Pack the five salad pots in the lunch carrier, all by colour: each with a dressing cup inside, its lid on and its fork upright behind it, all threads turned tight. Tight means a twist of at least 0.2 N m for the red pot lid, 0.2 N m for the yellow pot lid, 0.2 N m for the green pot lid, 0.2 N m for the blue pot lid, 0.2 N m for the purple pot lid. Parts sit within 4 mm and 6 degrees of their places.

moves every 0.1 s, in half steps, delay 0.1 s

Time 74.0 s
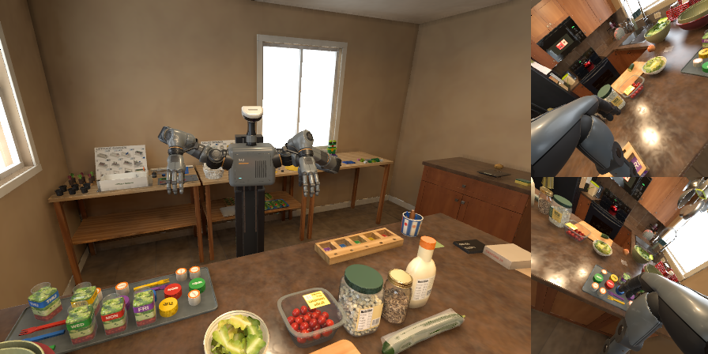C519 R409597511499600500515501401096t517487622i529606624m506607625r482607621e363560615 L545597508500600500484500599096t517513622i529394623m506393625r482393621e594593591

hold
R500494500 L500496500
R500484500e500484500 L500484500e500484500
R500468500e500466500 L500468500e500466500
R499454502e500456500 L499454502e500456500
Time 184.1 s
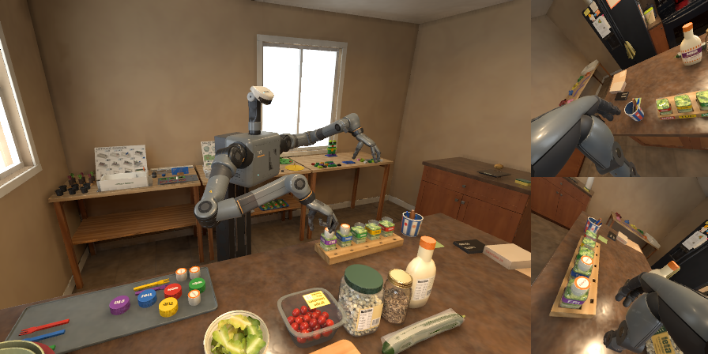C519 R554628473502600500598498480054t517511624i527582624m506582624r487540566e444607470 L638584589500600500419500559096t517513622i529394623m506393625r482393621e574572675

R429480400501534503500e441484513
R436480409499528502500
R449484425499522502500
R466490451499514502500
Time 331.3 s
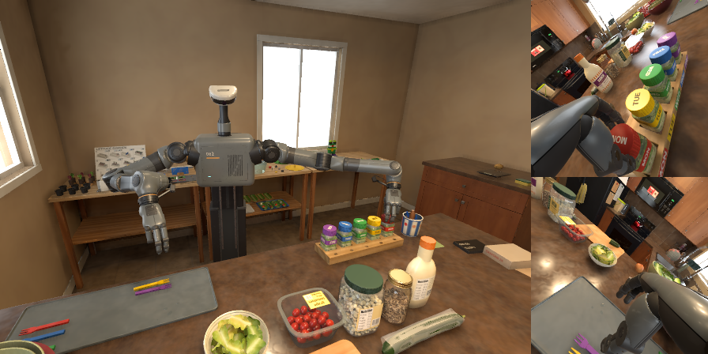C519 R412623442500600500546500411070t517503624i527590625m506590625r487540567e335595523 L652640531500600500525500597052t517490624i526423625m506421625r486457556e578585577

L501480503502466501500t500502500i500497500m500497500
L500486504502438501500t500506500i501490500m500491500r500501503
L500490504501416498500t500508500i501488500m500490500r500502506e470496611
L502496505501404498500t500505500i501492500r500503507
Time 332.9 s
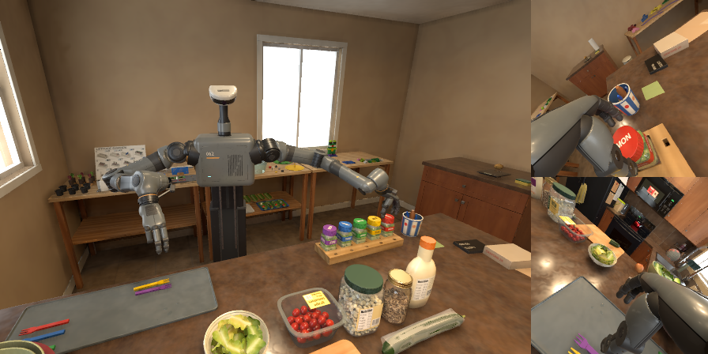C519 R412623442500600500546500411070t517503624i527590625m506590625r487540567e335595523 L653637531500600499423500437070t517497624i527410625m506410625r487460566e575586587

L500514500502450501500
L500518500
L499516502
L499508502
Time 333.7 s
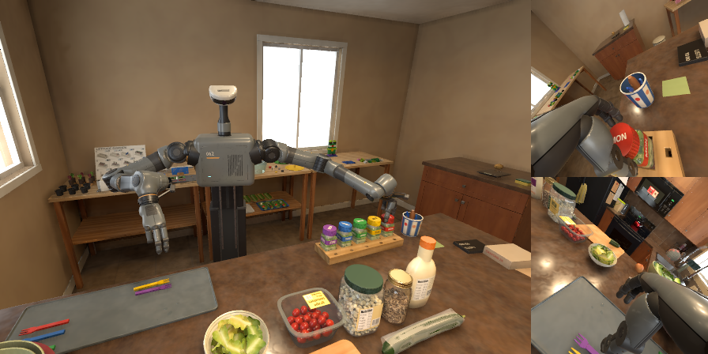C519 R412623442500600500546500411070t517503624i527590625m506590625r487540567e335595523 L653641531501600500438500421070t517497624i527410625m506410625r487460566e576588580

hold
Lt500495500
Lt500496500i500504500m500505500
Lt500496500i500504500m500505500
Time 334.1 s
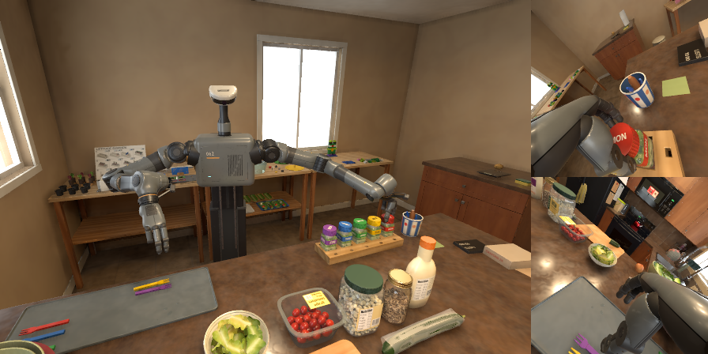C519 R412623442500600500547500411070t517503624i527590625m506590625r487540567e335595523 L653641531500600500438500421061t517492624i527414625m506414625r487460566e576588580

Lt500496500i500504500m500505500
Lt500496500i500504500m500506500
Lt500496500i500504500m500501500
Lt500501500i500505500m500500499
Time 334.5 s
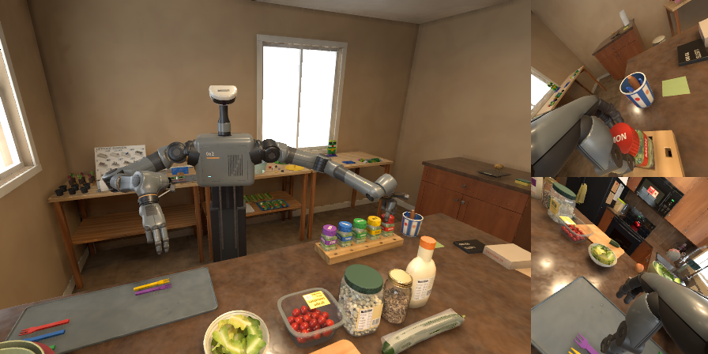C519 R412623442500600500547500411070t517503624i527590625m506590625r487540567e335595523 L653641531500600500438500421053t517489624i527420625m506419625r487460566e576588580

Li500505500
Lt500496500i500502500m500504499
Lt501486499i500505499m500507499r500500498
Lt501478497i499508498m500510498r500500497
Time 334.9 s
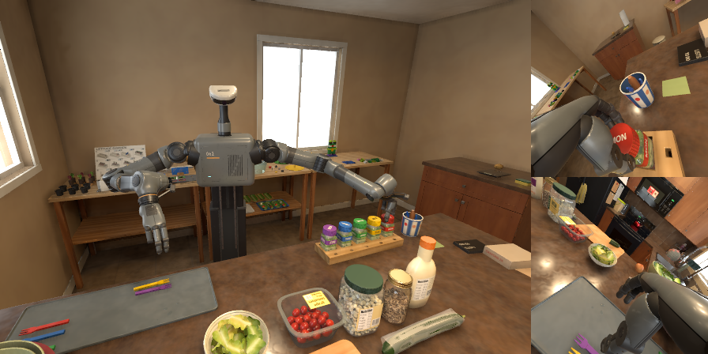C519 R412623442500600500547500411070t517503624i527590625m506590625r487540567e335595523 L653641531500600500438500421052t517489624i526422625m506419624r487460566e576588580

Lt501478497i499509499m500511498
L500498500500514500500t501478497i499511499m500512498r500500497e500488515
L500498500500538500500r500500497
L499498502500566500500
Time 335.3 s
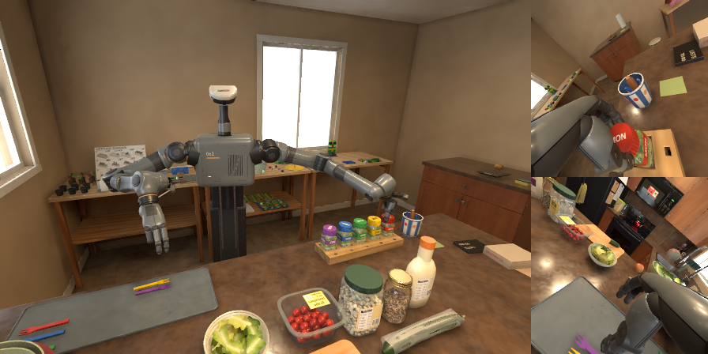C519 R412623441500600500546500411070t517503624i527590625m506590625r487540567e335595523 L653641531500600500432500426049t517486624i526422625m506420625r487460563e576587581

L499500502498590499500t502478496m500512497r500500497
L499498502498602499500
L498498504498604499500e472486579
L499498502498604499500t501478496r500499498
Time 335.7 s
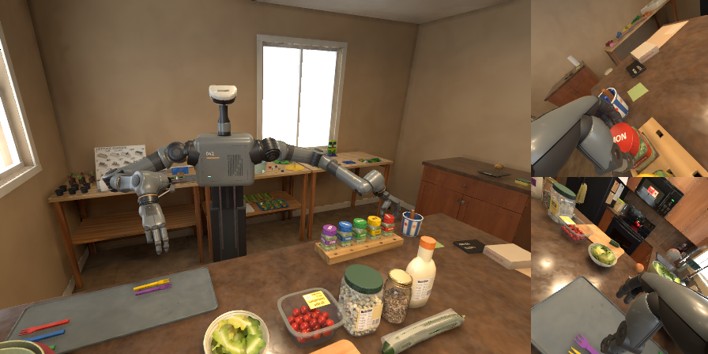C519 R412623442500600500546500411070t517503624i527590625m506590625r487540567e335595523 L653641531499600500400499493049t518487624i526422625m506420625r487460559e571584600

L499498502498606499500
L499498502498600499500
L498498504498590499500t500478496r500499499
L499500502497582501500
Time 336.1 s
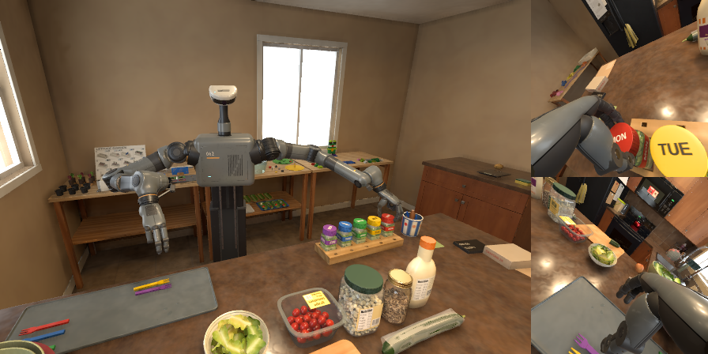C519 R412623442500600500546500411070t517503624i527590625m506590625r487540567e335595523 L652641531499600501421499561049t518486624i526422625m506420625r487459558e568580607

L499500502497580501500
L499500502499580502500r500499499
L499502502499586502500
L498502499499594502500
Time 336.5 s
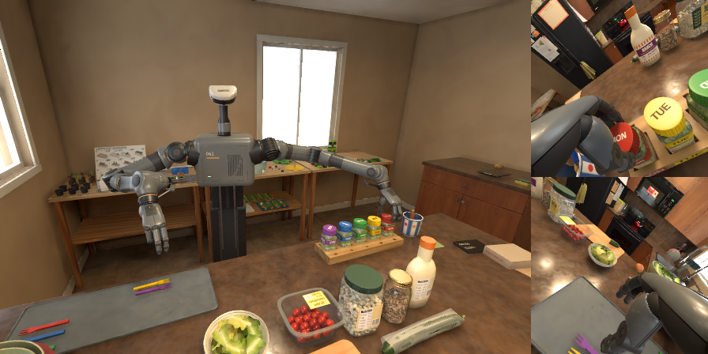C519 R412623442500600500546500411070t517503624i527590625m506590625r487540567e335595523 L652641532499600501460499592048t519486624i526422625m506420624r486458557e570582603

L496502498497594501500t496479496
L497502497497580501500
L499502497499562502500t492480497
L501504498500536500500t491481497i500505499m500512498
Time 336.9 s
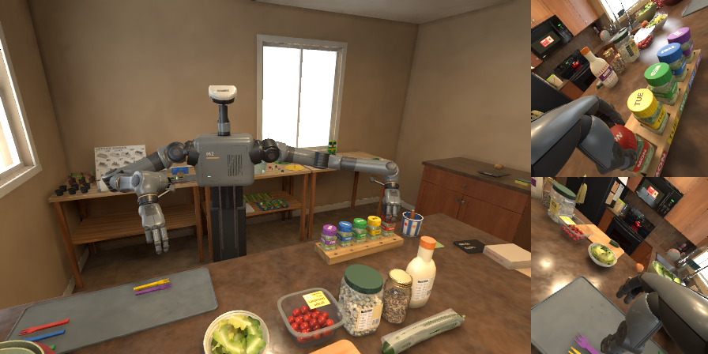C519 R412623442501600500547499411070t517503624i527590625m506590625r487540567e335595523 L652641532499600500519500598043t523483623i526427625m506421624r486457556e577585583

L503504497
hold
L503506497t490484496i500503499m500513497
R503500499 Lt494489498m500510498
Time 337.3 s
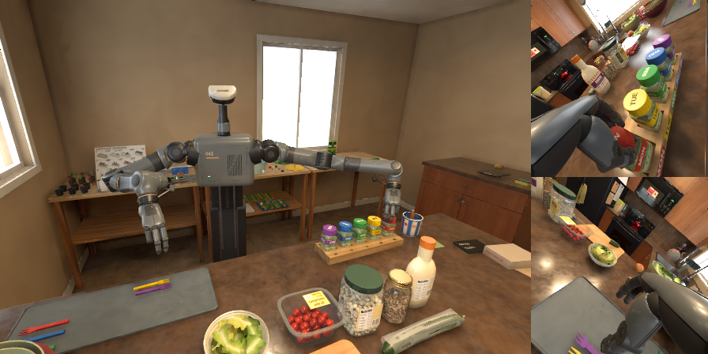C519 R412623442501600500547499412070t517503624i527590625m506590625r487540567e335595523 L652640532500600500528500596041t522481623i526428624m506420625r486457556e578583575

Lt498497500i500501500m500503500
L502502494t500501500i500499500m500499500
L503494497t500501500i500498500e503488499
R505500498 L503488499499496502500t499501500i500497500m500498500e504488510
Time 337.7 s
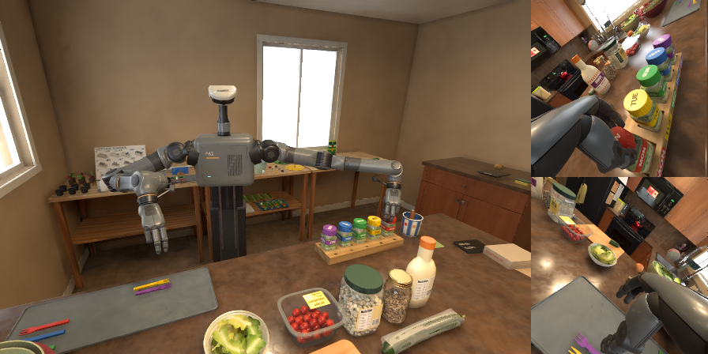C519 R411623442500600500547500411070t517503624i527590625m506590625r487540567e335595523 L652640532500600501529499596043t524483624i526427624m506420625r486457556e578583575

L504484500500474500500t499502500i500497500m500497500e493506553
L504482500500452500500t497506500i501492500m500494500r500501502e482514586
L503486503500430500500t495513500i502484500m500487499r500501505
R498498504 L505492504502410501500t495511500i502483500m500490500r500501505
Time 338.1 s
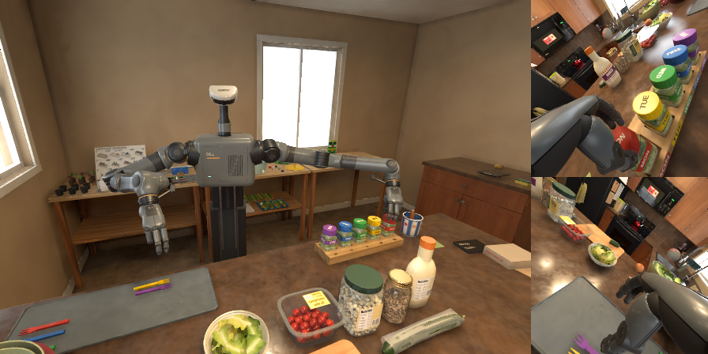C519 R412623441500600500546500411070t517503624i527590625m506590625r487540567e335595523 L653638531499600501505499600054t522488624i527420624m506415625r487458557e577584585

L504498502500410500500t496507500i501492500m500496500r500501505
L503506497498422499500i500499500m500502500r500501505
L502516494498448499500t499500500m500503500r500501505
L502522496500478500500i500502500
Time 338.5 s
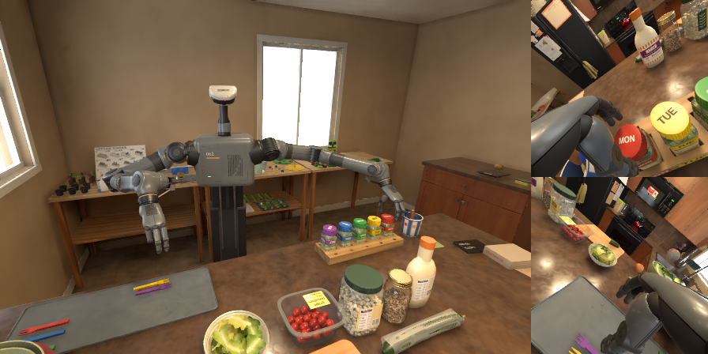C519 R412623442500600500546500411070t517503624i527590625m506590625r487540567e335595523 L653638531499600500448499585072t517497624i528409624m506408625r487459564e570581603

L501518498m500501500
hold
L499502502
hold
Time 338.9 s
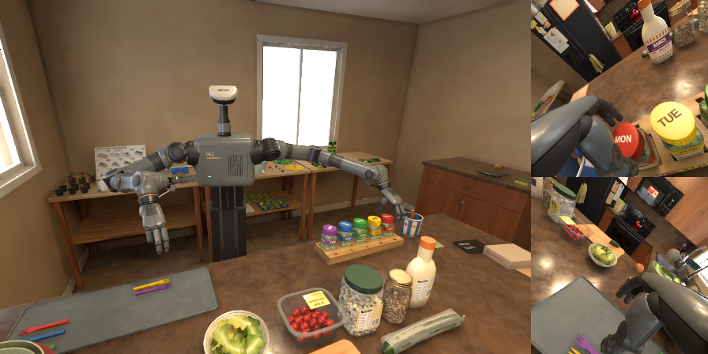C519 R412623442500600500546500411070t517503624i527590625m506590625r487540567e335595523 L654641531499600501444499583070t517497624i527410624m506410625r487460567e570581604

hold
hold
L496502498i500501500
L492504499t500495500i500503501m500502500r500500499
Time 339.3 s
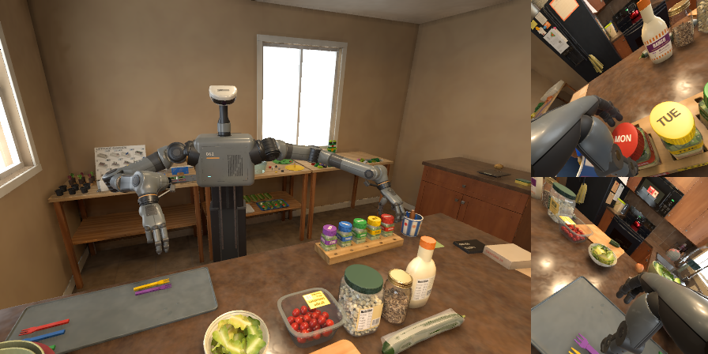C519 R412623442500600500546500411070t517503624i527590625m506590625r487540567e335595523 L653641531499600500444499583070t517497624i527411624m506410625r487460567e570582604

L492504499t499499500i500501500m500501500r500500501
L494504500499498497500m500501500r500500501
L496502500i500499500r500500501
L497502501500500500500t500501500
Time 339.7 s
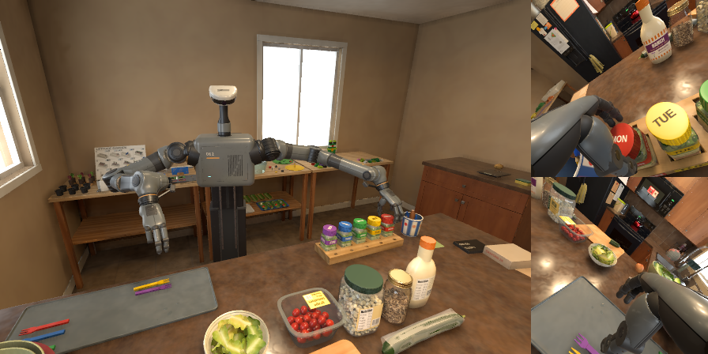C519 R412623442500600500546500411070t517503624i527590625m506590625r487540567e335595523 L652642531500600500443500582067t517495624i527412624m506411625r487460567e569582605

L500500500
hold
Lt500498500i500502500m500503500
Lt500496500i500504500m500505500
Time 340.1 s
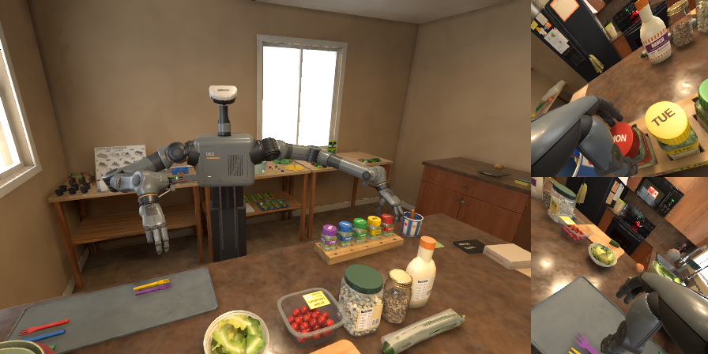C519 R412623442500600500546500411070t517503624i527590625m506590625r487540567e335595523 L652642531500600500443500582068t517495624i527411625m506411625r487460567e569582605

Li500504500m500505500
Lt500496500i500505500m500505500
Lt500496500i500505500m500505500
Lt500496500i500505500m500505500
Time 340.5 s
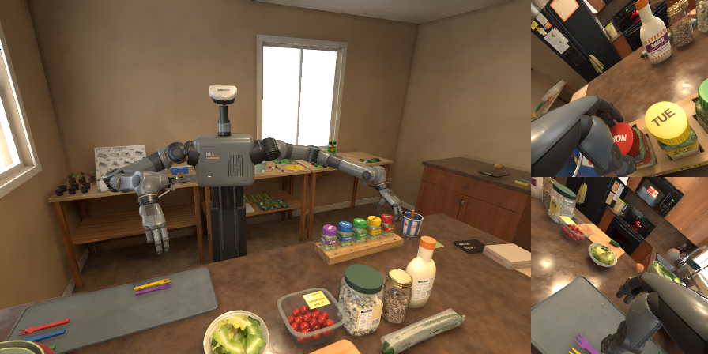C519 R412623442500600500546500411070t517503624i527590625m506590625r487540567e335595523 L652642531500600500443500582058t517491624i527416625m506417625r487460567e569582605

Lt500501500i500505500m500505500
Li500505500m500505500
Li500505500m500500499
Li500505500m500499500
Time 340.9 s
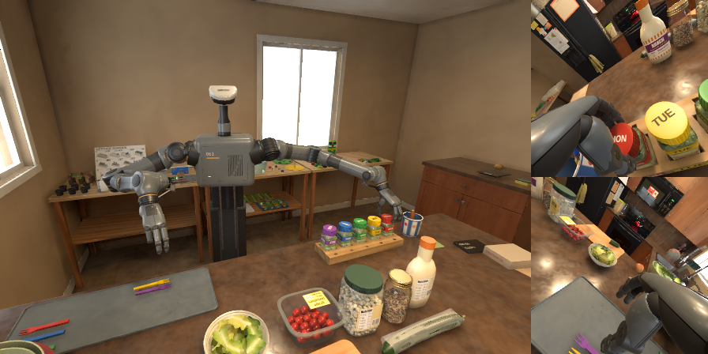C519 R412623442500600500546500411070t517503624i527590625m506590625r487540567e335595523 L652642531500600500443500582053t517492624i526423625m506422625r487460567e569582605

Lt500495500i500502500m500503500r500500499
Lt501486499i500505499m500507499r500500497
Lt501478497i499509498m500511497
Lt501478497i499510498r500500497
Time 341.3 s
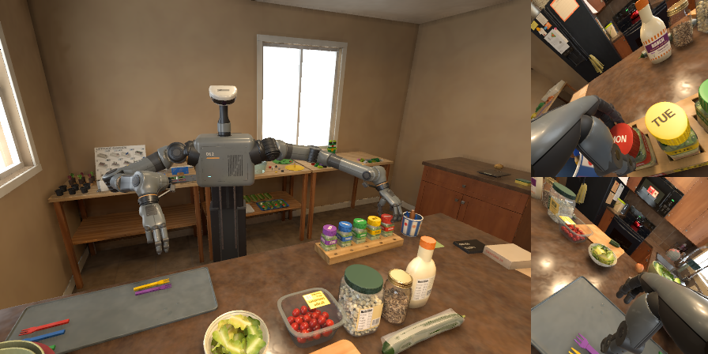C519 R412623442500600500546500411070t517503624i527590625m506590625r487540567e335595523 L652642531500600500443500582050t517489624i526423625m506422625r487460565e569582605

L500498500500504500500t501477497i499512498m500513497r500500497
L500500500500526500500t501478497r500500497
L499500502500552500500r500500497
L499502502500574500500m500512497r500500497
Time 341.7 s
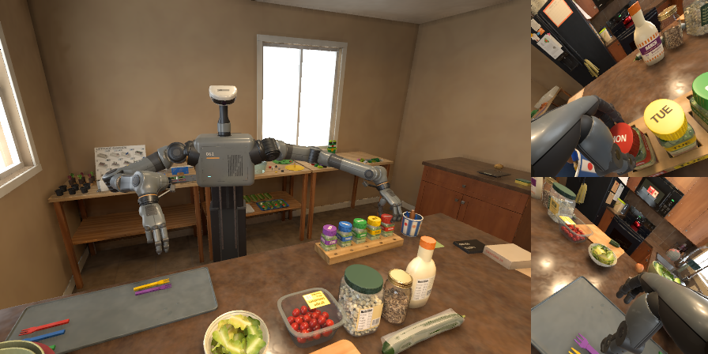C519 R412623442500600500546500411070t517503624i527590625m506590625r487540567e335595523 L652642531500600500454500589049t519489624i526423625m506423624r487460562e569583604

L496504500500590500500t496478497i499513498
L490504498499590502500t495478497i499515498m500509498r500499497
L487502499499576502500
R496500498 L494500500500548500500t492478497i499512498
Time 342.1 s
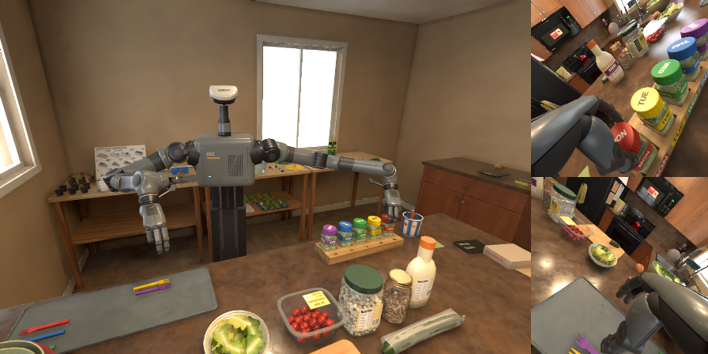C519 R412623442500600500547500411070t517503624i527590625m506590625r487540567e335595523 L652642531500600500515500599048t523489624i526425625m506424625r487459558e577585583

L499502502500522500500t491478496m500511497r500499499
L504502502i500507499
Lt491478497m500512497r500499499
R504500500 Lt492482497i500506499m500510497
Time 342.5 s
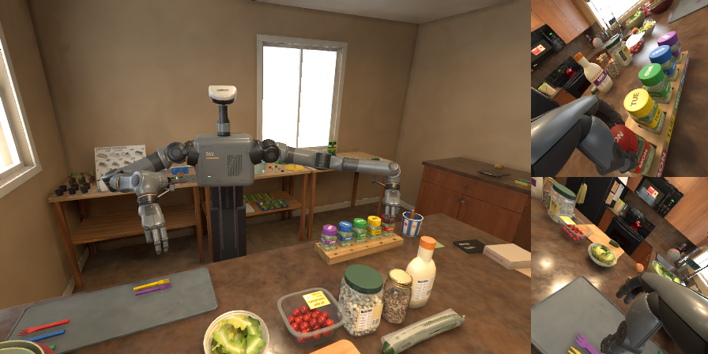C519 R412623442500600500547500411070t517503624i527590625m506590625r487540567e335595523 L651642531500600499524501597046t522488624i526427625m506423625r487458557e577585579

Lt496493499i500503499m500505499
L505500498t500501500i500500499m500501500r500501501
L504496500t500501500i500499500m500499500
L504490500t499501500i500498500m500498500
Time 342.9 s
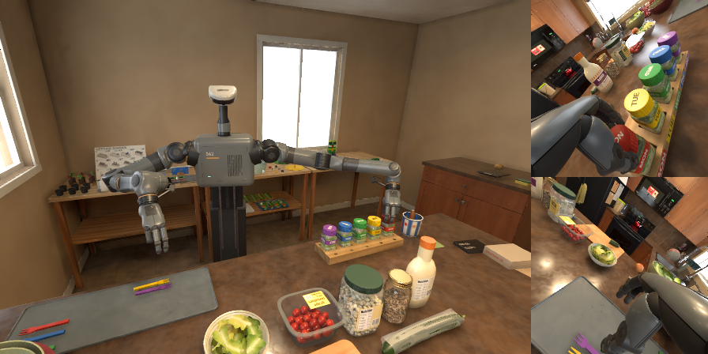C519 R412623442500600500546500411070t517503624i527590625m506590625r487540567e335595523 L652642531500600500524500597049t523490624i526426624m506423625r487458557e578585579

L500470500500500500500t499502500i500498500m500497500
L496450498500494500500t499504500i500495500m500495500
L490452498503472499500t497509500i501486500m500490500r500501504
L486466498502446501500t496508500i501486501m500490500r500501505e474508595
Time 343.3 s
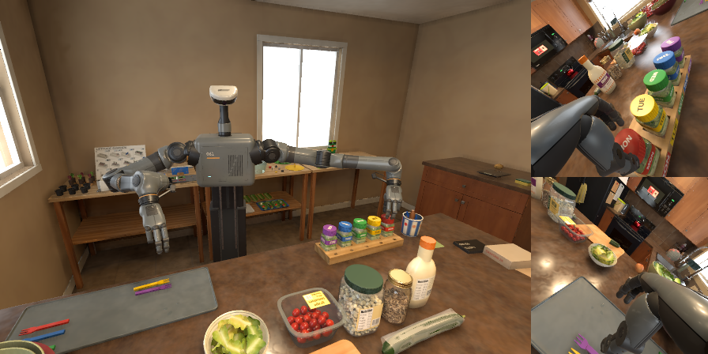C519 R412623441500600500546500411070t517503624i527590625m506590625r487540567e335595523 L652635531500600500520500598056t522493624i526422624m506418625r487459558e577583582

L481480499502428501500t496504500i501490500r500501506e462514603
L478486495500416500500t497500500r500500505
L472492489500410500500r500500504e457506584
L467496485500410500500t499499500e458540554
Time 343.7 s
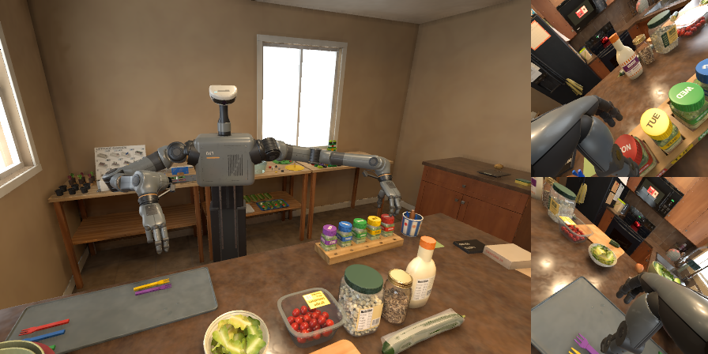C519 R412623442500600500547500411070t517503624i527590625m506590625r487540567e335595523 L646631530500600501458499591072t517498624i528409625m506410625r487460565e568584606

L468496483498408499500e464564524
L468498483498404499500e478550506
L467500485499398502500
L467504485501396503500
